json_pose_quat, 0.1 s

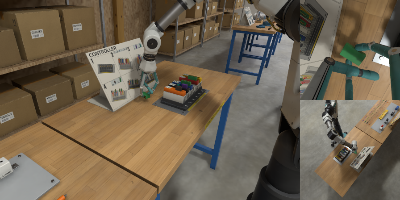R 544 -454 899, 14 -10 -98, -81 56 -18, 49, tips 0 53 154, 19 8 198, -18 7 197. Base. Camera 288 504 1398, 20 -86 -48, -97 -24 2
{"arm": {"position": [0.544, -0.454, 0.899], "rotation": [0.040, -0.464, 0.882, -0.079], "gripper": 0.049, "thumb": [0.000, 0.053, 0.154], "index": [0.019, 0.008, 0.198], "middle": [-0.018, 0.007, 0.197]}, "base": [0.000, 0.000, 0.000]}

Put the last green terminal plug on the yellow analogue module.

{"arm": {"position": [0.538, -0.431, 0.935], "rotation": [0.042, -0.528, 0.845, -0.070], "gripper": 0.034, "index": [0.008, 0.005, 0.194], "middle": [-0.008, 0.006, 0.194]}}
